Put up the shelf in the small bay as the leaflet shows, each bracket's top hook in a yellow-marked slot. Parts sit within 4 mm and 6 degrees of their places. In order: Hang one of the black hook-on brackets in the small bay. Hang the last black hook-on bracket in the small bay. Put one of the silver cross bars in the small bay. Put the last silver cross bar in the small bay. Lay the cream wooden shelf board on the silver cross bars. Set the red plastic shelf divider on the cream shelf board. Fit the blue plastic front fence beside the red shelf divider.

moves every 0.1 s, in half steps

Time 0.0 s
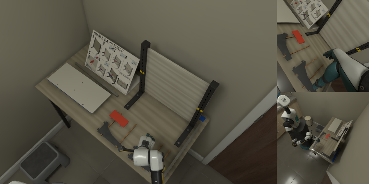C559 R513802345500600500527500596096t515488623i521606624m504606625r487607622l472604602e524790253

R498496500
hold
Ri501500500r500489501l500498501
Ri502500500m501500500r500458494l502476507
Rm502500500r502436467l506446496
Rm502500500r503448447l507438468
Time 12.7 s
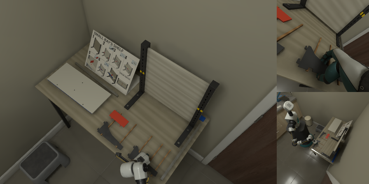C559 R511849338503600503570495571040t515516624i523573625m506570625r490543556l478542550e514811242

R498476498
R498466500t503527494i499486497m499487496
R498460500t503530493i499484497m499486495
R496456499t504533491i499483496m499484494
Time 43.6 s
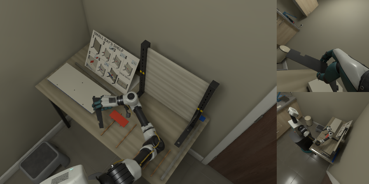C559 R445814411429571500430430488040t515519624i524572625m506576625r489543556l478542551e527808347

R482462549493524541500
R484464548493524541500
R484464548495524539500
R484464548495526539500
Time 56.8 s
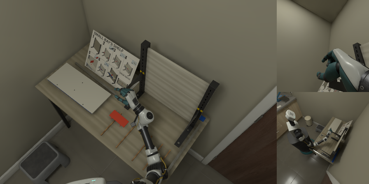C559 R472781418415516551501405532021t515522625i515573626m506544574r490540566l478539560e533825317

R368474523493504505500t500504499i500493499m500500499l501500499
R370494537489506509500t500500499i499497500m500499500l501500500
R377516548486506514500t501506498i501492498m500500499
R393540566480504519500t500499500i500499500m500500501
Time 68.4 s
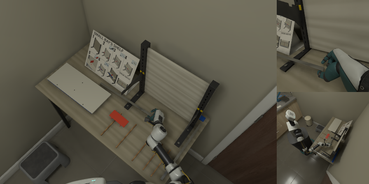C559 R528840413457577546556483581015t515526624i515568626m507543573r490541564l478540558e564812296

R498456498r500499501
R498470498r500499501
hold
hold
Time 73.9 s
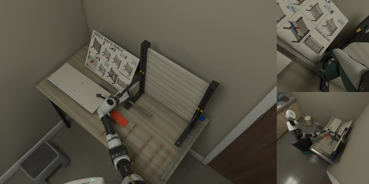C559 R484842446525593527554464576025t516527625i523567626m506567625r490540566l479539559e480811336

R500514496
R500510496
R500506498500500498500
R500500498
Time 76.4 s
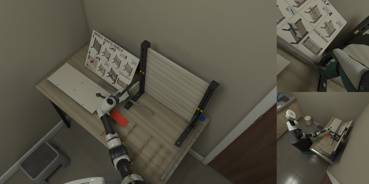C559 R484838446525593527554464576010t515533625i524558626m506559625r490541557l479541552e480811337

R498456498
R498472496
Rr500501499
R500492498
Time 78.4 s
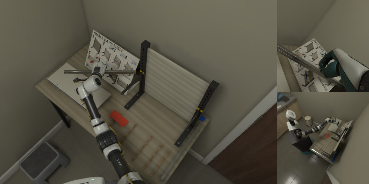C559 R449781460509588547507452588000t516545621i523554624m506554623r490542556l478542551e466785347

R590456477495548509500t501506498m500498499
R590470475494552515500t499494504i501499502m501500503r500498510l501497508
R556486481495536511500
R521492491t499497503i500497501m500499502
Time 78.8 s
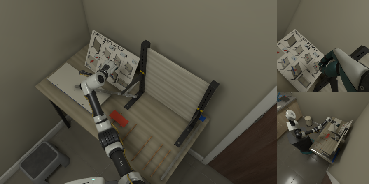C559 R466775455516590541536456582000t515541624i524553626m506554625r490541563l479539557e469783349

Rt500499500i499497499m500499500
R498498496t501509497i498494498m500495498r500500499l500501500
Rt502515494i498492496m500493496r500500497l500500498
R500498496t502516494i498492497m499492496l501500497
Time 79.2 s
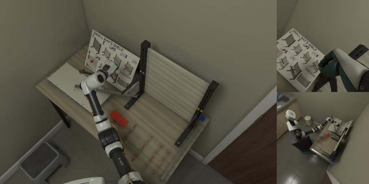C559 R466775455516590540537457582000t515543624i523550625m507551625r490541565l479539559e469782349

Rt501506498i499496499m499497499r500500497l501501497
Rt501502500i500498500m500499500r500500497l501501497 B501502499
Rm500499500r500500497 B505509494
Rr500501498l500501498 B512521487
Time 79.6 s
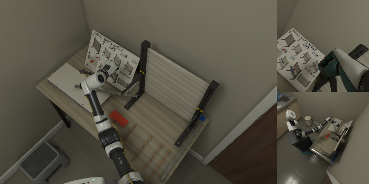C559 R467775455516590540538457582000t515542624i524550626m506551625r490541561l479540555e468782349

Ri499498499l500501499 B520534479
Rr500501500l500500501 B526543473
Rr500500501 B531550469
B532552468
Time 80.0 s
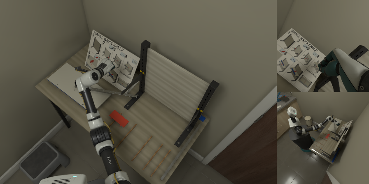C559 R460775458520590539543457579000t514541625i523548625m506551625r490541560l479540555e455782353

Rt501504499i500501500 B530548469
Rr500500501 B526542473
Ri501501500 B519532480
Rt501504498l500500501 B511520487
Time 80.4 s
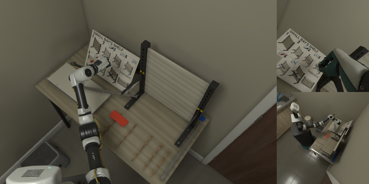C559 R455775463523590537549457575000t514541625i523548625m506551625r490541561l479540555e442782358

B505509494
Ri500502500 B504509494
Ri500501500m500498499 B508521488
Rl500500499 B514536479
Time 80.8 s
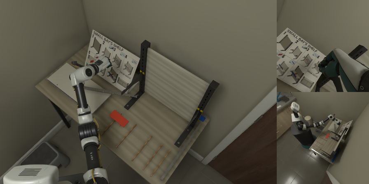C559 R458775463523590537552457574000t514541624i523548625m506551625r490541562l479540556e439782358

Rr500500499 B519548473
B521554469
B522555468
Rt500504499 B521553469
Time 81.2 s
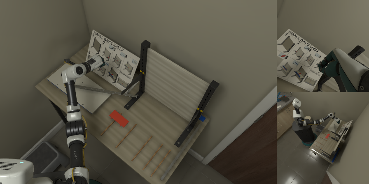C559 R448774464527590534558456569000t514541624i523548625m506550625r490541561l478540555e423782361

Ri501502500 B518545474
B513534480
B508522487
hold
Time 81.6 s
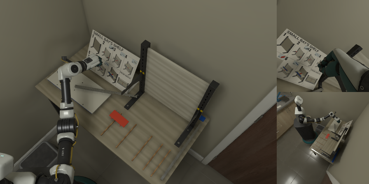C559 R445775465529590532562456565000t514541624i524548625m506550625r490541561l478540555e413782364

hold
hold
hold
hold
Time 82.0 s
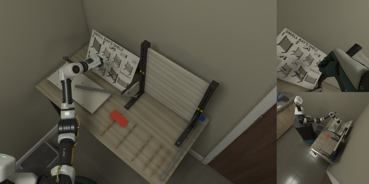C559 R447775465528590533562457565000t514541624i524548625m506550625r490541561l478540555e413782364

hold
hold
hold
R501496496
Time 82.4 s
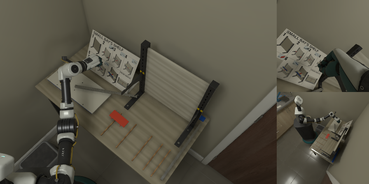C559 R445775465529590533562457565000t514541624i524548625m506550625r490541561l478540555e413782364

hold
hold
R500520496494492503500i501505501m500499500
R503546494489482505500t500497500i502510503m500505501r500500501l501500501
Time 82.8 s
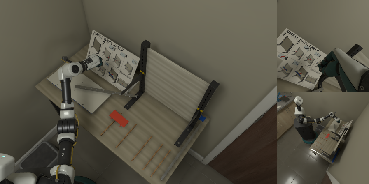C559 R445776465528591532561458567000t514541624i524548625m506551625r490541561l478540555e413783364

R511576491481472508500t500487500i502516502m500514501r500500502l501499502
R513592490477466509500t500482500i501516500m500516500l500499504
R513606488475462511500i500516500m500514500r500500502
R510610487475460511500i499510499m500508500r499500502l500500502
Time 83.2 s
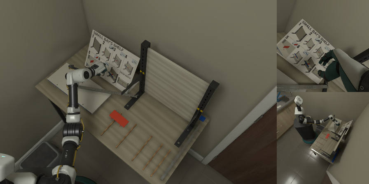C559 R448795463515596522547473584025t514526624i525565626m506566625r490541563l478539559e420791361

R512612484475460511500
R512612482477460511500t501500500i499500499r500500502
R508604485483468510500
R504590487489478507500r500499501
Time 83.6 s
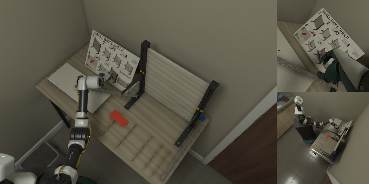C559 R450818460504599510524490597031t515523624i524570626m506570626r490541565l479539559e428798358

R501570494r500499501
R500558496498496502500
R498548498
R498546496
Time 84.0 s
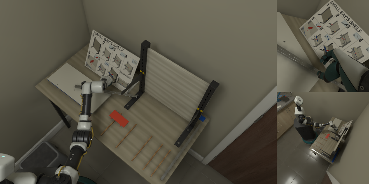C559 R450832459501600507519493598031t515524624i524570626m506570626r490540566l479539559e430802355

R498526496
hold
hold
R498496498
hold
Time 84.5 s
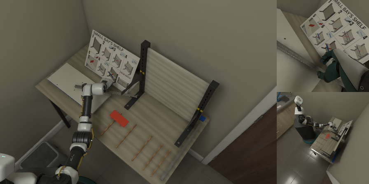C559 R450835459501600507519492598031t515524624i524570626m506570626r490540566l479539559e430803354

R498502498
R498512498
R498522498
R498524498
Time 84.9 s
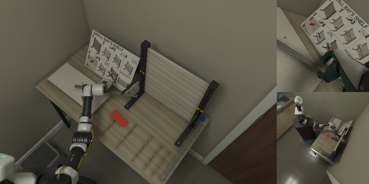C559 R450838459501600507519492598031t515524624i524570626m506570626r490540566l479539559e429803354

R500520496500500498500
R500514496
R498510498
R498506498
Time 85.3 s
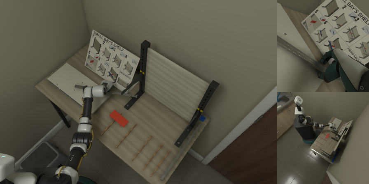C559 R450843459502600507519493598031t515524624i524570626m506570626r490540566l479539559e429804354

R498502498
hold
Rt500504501i500494500m500494500
hold
Rt500504500i500494500m500494500
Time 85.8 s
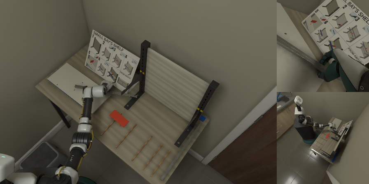C559 R450843459502600507519493598026t515525625i524565626m506566626r490540566l479539559e429804354

Rt500507500i500494500m500494500
Rt500507500i500494500m500494500
Rt500506500i500494500m500494500
Rt500507499i500499499m500499499
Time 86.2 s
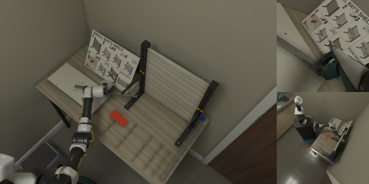C559 R450843459502600507519493598016t515529625i524560626m506560626r490540566l479539559e429804354

Rt501510497i499495498m500496498r500500499
Rt502518494i498492497m499493496r500500497l500501498
Rt503524491i497488496m499489495l501500497
Rt502523492r500500497l501501497
Ri498488496r500500497l501501498
R500496498r500500497l500500498
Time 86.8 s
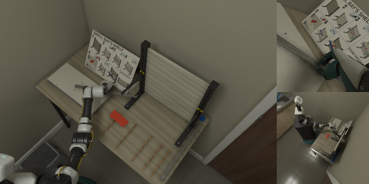C559 R450843459502600507519493598012t515531624i524559626m506559625r490540562l479540556e429804354

R500492498r500500497l500500498
R500482498
R498468498r500501497l500501498
R498452498
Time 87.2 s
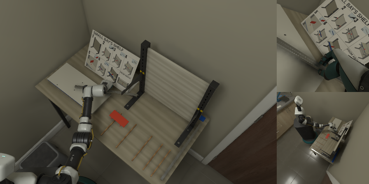C559 R450840459502600507519493598012t514531625i524559626m506559625r490540559l479540553e429804354

R498444496
R498448496r500501498l500501498
R498460498
R498472498
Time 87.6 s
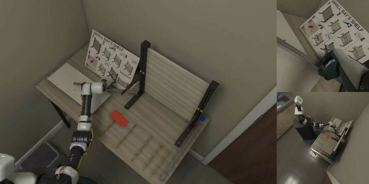C559 R450832459502600507519493598012t514531625i524559626m506559625r490541557l478542551e429802355

Rr499501499
hold
hold
R489484477
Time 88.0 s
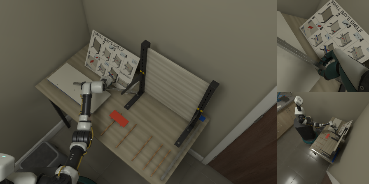C559 R450831459502600507519493598012t514531625i524559626m506559625r490542556l478542551e429802355

R480474456
R472466439498504500500
R474460437496512499500
R478452438492526497500
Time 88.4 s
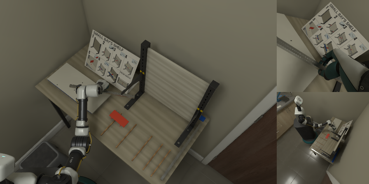C559 R445824448503600506524494597012t514531625i524559626m506559625r490542556l478542551e427809350

R485448445489538495500
R490446453489546493500
R495446462489548489500
R498440468490546481500
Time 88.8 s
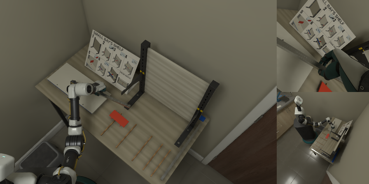C559 R444816440507600498549498587012t514531625i524559626m506559625r490542556l478542551e419808351

R501434474491542473500
R504428483494532465500
R509422493497524456500
R514420502498512452500
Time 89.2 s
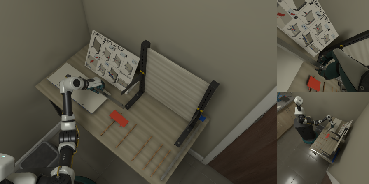C559 R447801436532594490567485573012t514531625i524559626m506559625r490542556l478542551e411801355

R519424510500504450500
R524432515502498449500
R524438517502494449500
R522440517502490449500
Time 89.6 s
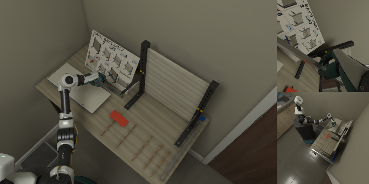C559 R453787440563577491556463574012t514531625i524559626m506559625r490542556l478542551e409797357

R518442518504488449500
R518446518504486449500
R516448516502486451500
R518448514502486451500
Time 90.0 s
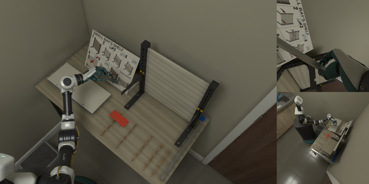C559 R458776444586552499533446577012t514531625i524558626m506559625r490542556l478542551e411800356

R516448512502484451500
R516450512500484452500
R515448510500484452500
R515446508498482452500
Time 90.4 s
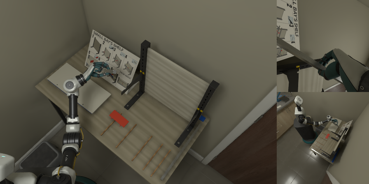C559 R462765447597521509505440580012t514531625i524558626m506559625r490542556l478542551e416804353

R515446504494482452500
R514442500488482453500
R514440496484482456500
R513438492479482458500
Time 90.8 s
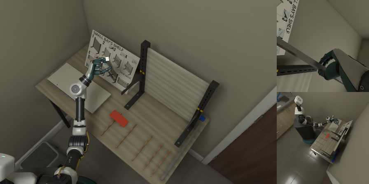C559 R465753448597491521477450584012t514531625i524559626m506559625r490542556l478542551e424809350

R511438489473484459500
R508442487473488465500
R506448487476490469500
R506450487476492471500
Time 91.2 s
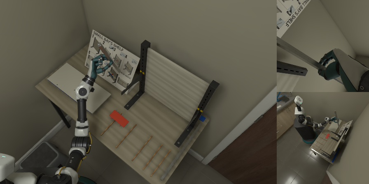C559 R467742447591474533461473588012t515531625i524559626m506559625r490542556l478542551e427810350

R506452487478492470500
R508450487478492469500
R513450488478494467500
R521450487477494463500
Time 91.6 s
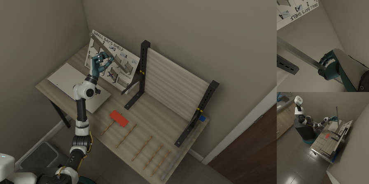C559 R469733445582461542453496588012t515531625i524559626m506559625r490542556l478542551e429808351

R531456486475496461500
R546474480467498464500
R559496474462504470500
R569516469457506475500
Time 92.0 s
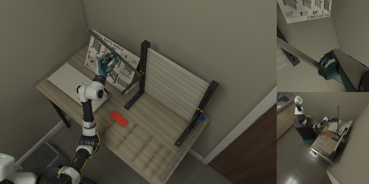C559 R479730442572454552455527585012t515531625i524559626m506559625r490542556l478542551e440805351

R572530467453506478500
R572536465453506480500
R574538463453508482500
R574538463453508482500
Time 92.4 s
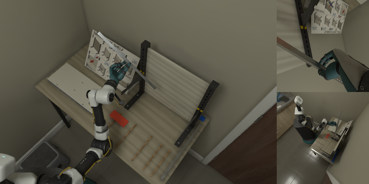C559 R492737436568462562463555575012t515531625i524559626m506559625r490542556l478542551e457803346

R576538462453506482500
R578542462453504482500
R580542460453504482500
R581542458453504482500
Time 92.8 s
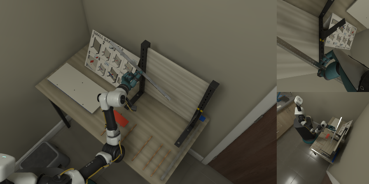C559 R510748428566476571476583550012t515531625i524559626m506559625r490542556l478542551e473799337

R581544456451504482500
R585546453451502482500
R585548453454500484500
R585552455456500483500
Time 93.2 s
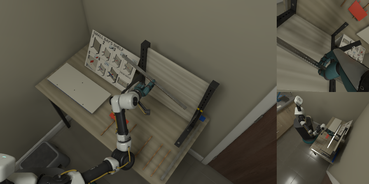C559 R528759419565493576488597520012t514531625i524559626m506559625r490542556l478542551e486793327

R582556460458500485500
R571562469464498488500
R556562483475498491500
R536558498485500496500
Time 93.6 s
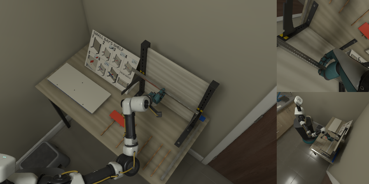C559 R542773415564505577495600498012t514531625i524559626m506559625r490542556l478542551e492790319

R521552509
R512546515
R508542513
R505526505
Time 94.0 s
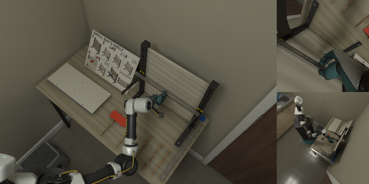C559 R545783418564506576495600496012t514531625i524559626m506559625r490542556l478542551e490794320

R500508500
Ri498487495m500490496r500501500
hold
hold
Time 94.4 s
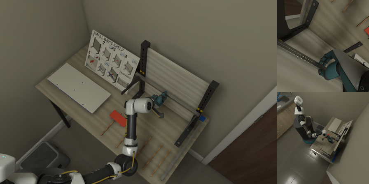C559 R545784418564506576495600496012t514531625i525558626m507559626r490543556l478542551e489794320

hold
R498496498
R498498498500498502500
R498502498500496504500
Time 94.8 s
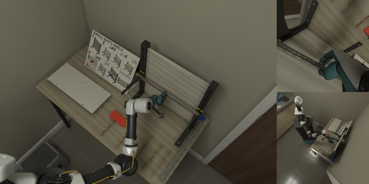C559 R545784418563507577494600496012t514531624i525558625m507560626r490543556l478542551e489794320

R498504496501496506500
R496506497
R498504498500498502500t505522492
R498506498
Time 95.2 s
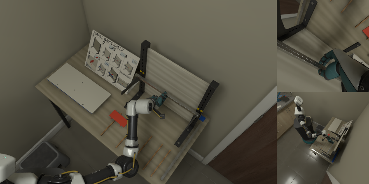C559 R545787418562508578492600496012t514531624i525558626m507560626r490543556l478542551e491794318

R498506498
R498506496
R498506498500500500500
R498506498
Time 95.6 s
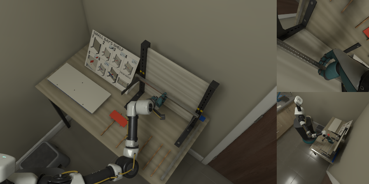C559 R545789418562508578491600496012t515532624i525558626m507560626r490543556l478542551e491794317

R500504502
R502500504
R505502505
R505504505
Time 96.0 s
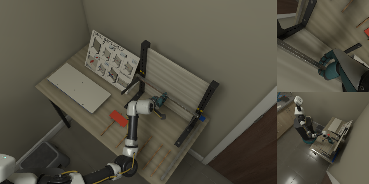C559 R546790419562508578491600496012t515531624i525558626m507559626r490543556l478542551e489795319

R502502504
R500500500
R498502498
R498504496
